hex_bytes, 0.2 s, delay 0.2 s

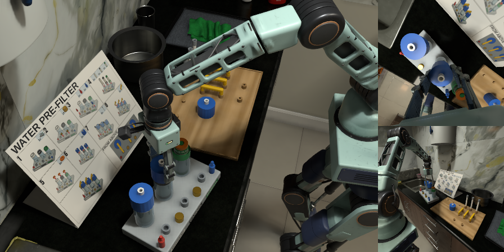R -69 919 659, 0 100 0, -54 0 84, 58. Base. Camera 1082, 0 75 66, 100 0 0

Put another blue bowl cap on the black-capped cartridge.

8008008008027FCD26A4A800800800
